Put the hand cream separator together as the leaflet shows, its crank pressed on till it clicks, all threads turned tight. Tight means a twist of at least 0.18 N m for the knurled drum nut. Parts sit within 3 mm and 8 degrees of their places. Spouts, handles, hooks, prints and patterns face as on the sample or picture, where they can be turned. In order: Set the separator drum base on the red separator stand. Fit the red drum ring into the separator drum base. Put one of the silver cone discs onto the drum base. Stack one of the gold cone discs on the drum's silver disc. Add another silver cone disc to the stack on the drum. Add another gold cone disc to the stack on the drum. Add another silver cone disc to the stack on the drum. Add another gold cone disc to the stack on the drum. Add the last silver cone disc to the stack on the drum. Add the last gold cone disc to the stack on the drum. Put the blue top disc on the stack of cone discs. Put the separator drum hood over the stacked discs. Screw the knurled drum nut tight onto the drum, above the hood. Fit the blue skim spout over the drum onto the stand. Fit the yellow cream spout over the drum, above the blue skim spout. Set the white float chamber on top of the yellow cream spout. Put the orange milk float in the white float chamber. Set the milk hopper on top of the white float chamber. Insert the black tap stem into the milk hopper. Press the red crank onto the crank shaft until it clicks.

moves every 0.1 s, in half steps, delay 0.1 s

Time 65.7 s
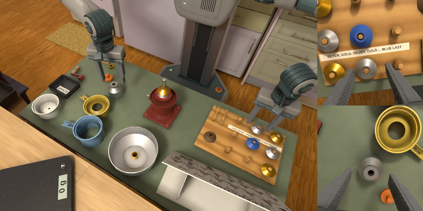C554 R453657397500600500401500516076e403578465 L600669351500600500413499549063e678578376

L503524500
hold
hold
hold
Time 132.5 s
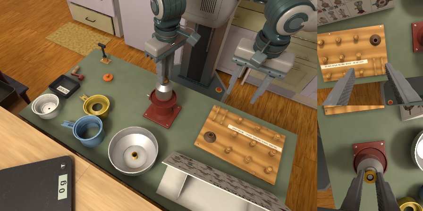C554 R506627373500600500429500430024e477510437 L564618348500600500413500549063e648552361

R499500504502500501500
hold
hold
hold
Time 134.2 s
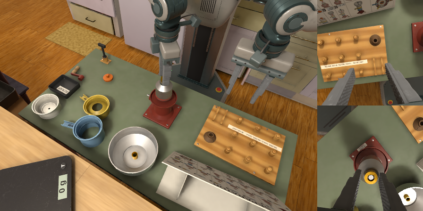C554 R506627373500600500532501405037e461520434 L564618348500600500413500549063e648552361

R499498502500354500500
R499498502500354500500
R500500503500354500500e462554487
R500500503500356500500
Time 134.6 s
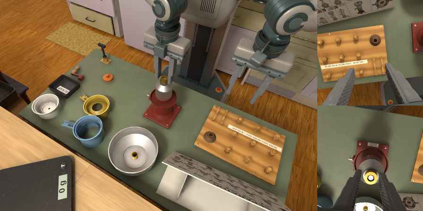C554 R506627373499600500592501460037e452529432 L564618348500600500413500549063e648552361

R499498504500356500500
R500498503501354498500e471550488
R499498502501354498500
R499500502500354500500
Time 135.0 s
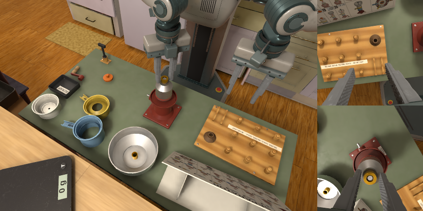C554 R506627373499600500591501541037e447537431 L564618348500600500413500549063e648552361

R499500502500354500500
R499498504500354500500e484544491
R500498503500354500500
R500498503500354500500
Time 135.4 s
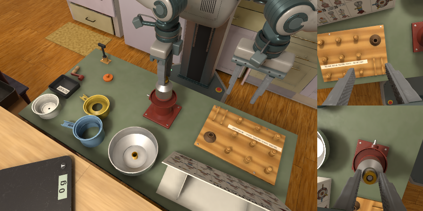C554 R506627373500600500531500595037e443545429 L564618348500600500413500549063e648552361

R500498503500354500500e490538490
R499498502500354500500
R499498502500354500500
R499500504500354500500
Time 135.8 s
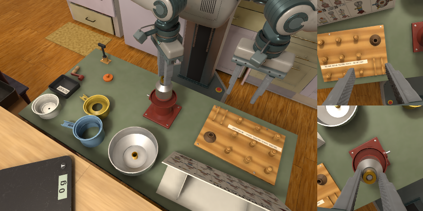C554 R506627373500600500450500587037e441550428 L564618348500600500413500549063e648552361

R500500503500354500500e497534490
R500498503500354500500
R499498502500354500500
R499498504500354500500
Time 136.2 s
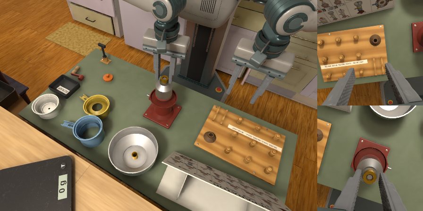C554 R506627373500600500402500521037e440556427 L564618348500600500413500549063e648552361

R498498503500356500500e498530493
R499498502499380502500
R500498503500424500500
hold
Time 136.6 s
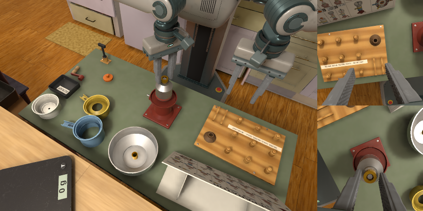C554 R506627373501600500417501444037e439561426 L564618348500600500413500549063e648552361

R499498502500490500500
R499498502
hold
R500498503500500500483
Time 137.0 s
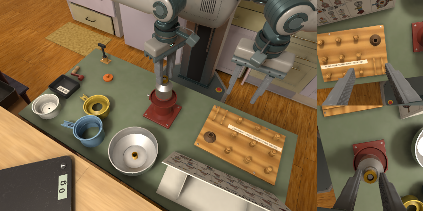C554 R506627373500600500427501432037e439562426 L564618348500600500413500549063e648552361

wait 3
R500498503500500500495
hold
hold
R498498503500546500500
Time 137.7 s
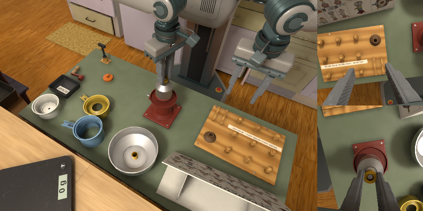C554 R506627373500600501427500432024e439562426 L564618348500600500413500549063e648552361

R498498503498592499500e499484504
R498498503500630500500
R499498502500642500500
R499498502500646500500
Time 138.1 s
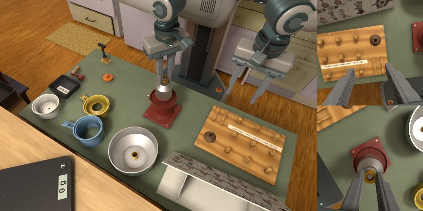C554 R506627373501600500406501465024e439559426 L564618348500600500413500549063e648552361

R499498502499646502500e509468504
R498498503499646502500
R498498503500646503500
R498498503502646501500
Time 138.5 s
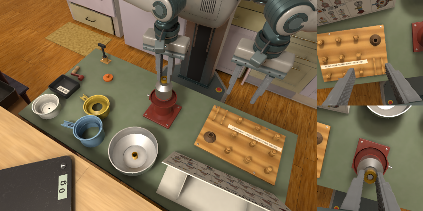C554 R506627373501600500411501546024e440555427 L564618348500600500413500549063e648552361

R498498503502646501500e515464504
R496498505502646501500
R496498505500646503500
R498498506500646503500
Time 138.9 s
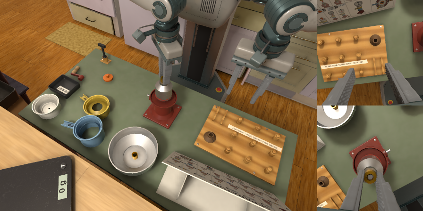C554 R506627373501600500474500597024e441549428 L564618348500600500413500549063e648552361

R499498504502646501500e520462503
R499498504500646500500
R498498503500646500500
R498498503500646500500
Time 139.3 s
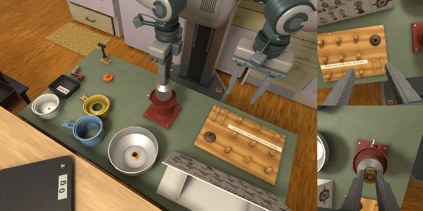C554 R506627373500600500554500584024e444543430 L564618348500600500413500549063e648552361

R498498503502646501500e531456506
R498498503502646501500
R499498504500646503500
R499498504500646503500
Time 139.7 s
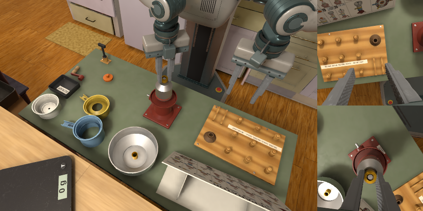C554 R506627373501600500596499527024e447535431 L564618348500600500413500549063e648552361

R498498506500646503500
R496498505502644501500e548452506
R496498505502644501500
R496498505503646502500
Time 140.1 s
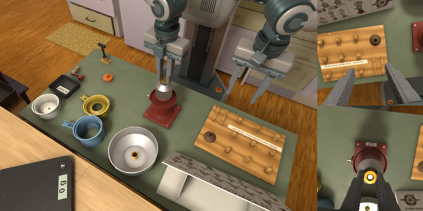C554 R506627373501600499579499438024e453527433 L564618348500600500413500549063e648552361

R499498504503646502500
R499498504503646502500
R499498504502646501500
R499498504502646501500
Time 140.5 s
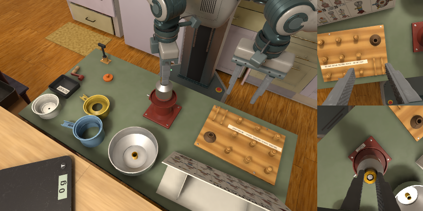C554 R506627373501600500507500400024e462519435 L564618348500600500413500549063e648552361

R499498504502638501500
R499498504502600501500
hold
hold
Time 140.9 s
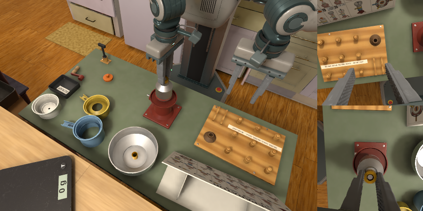C554 R506627373501600500435500424024e473512436 L564618348500600500413500549063e648552361

hold
hold
hold
R499498504502500501513
hold
